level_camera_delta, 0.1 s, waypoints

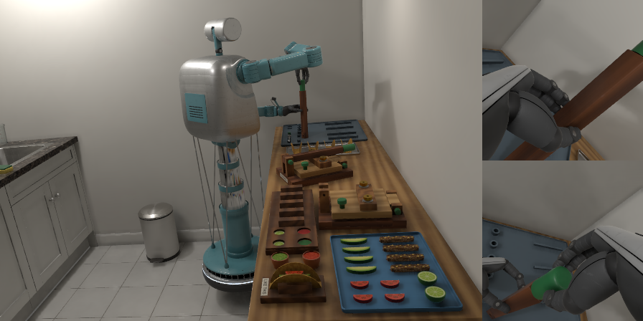R 314 392 2530, -2 100 -1, 66 2 75, 29, tips 15 24 124, 24 68 125, 7 68 125. L 309 557 2532, 54 2 -84, -84 -2 -54, 22, tips 15 -27 124, 24 -65 125, 6 -65 125. Base. Camera 734, -3 31 95, 99 11 0

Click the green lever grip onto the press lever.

R500500500500500500484t501506499i500496499m500497499 L499500500500500499486t501478493i498511497m499512495 B500500500
